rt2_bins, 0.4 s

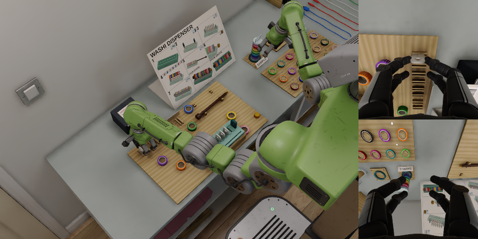R 541 -387 207, 28 0 -96, 0 100 0, 50, tips 18 -33 147, 18 33 147, -18 33 147, -18 -33 147. L 623 281 54, 0 0 -100, 100 1 0, 24, tips 19 19 147, 18 -21 148, -18 -28 147, -18 28 147. Base. Camera -86 640 1462, 42 -33 -84, -68 -74 -5

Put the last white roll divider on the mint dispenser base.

0 128 128 128 128 128 128 153 128 128 128 128 128 128 128 128 128 128 128 128 101 85 166 128 128 128 236 128 128 128 128 128 128 128 128 128 128 128 128 128 128 128
